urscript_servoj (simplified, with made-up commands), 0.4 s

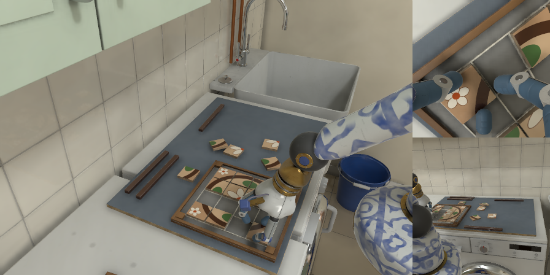R joints -86 35 -60 124 46 27 59, 437 220 47, 32 0 -95, 42 -90 14, 39, tips 0 -30 146, 20 12 144, -24 18 146. Torso joints 518. Base. Camera 307 768 651, 36 -75 -55, -90 -44 2
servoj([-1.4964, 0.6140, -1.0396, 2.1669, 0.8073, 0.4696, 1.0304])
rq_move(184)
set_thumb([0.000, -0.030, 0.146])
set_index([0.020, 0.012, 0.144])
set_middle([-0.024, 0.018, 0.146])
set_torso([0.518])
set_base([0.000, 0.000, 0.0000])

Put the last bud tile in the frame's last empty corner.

servoj([-1.4903, 0.6144, -1.0321, 2.1699, 0.8124, 0.4638, 1.0255])
rq_move(168)
set_thumb([0.000, -0.034, 0.146])
set_index([0.030, 0.017, 0.146])
set_middle([-0.029, 0.017, 0.146])
set_base([0.000, 0.000, -0.0002])
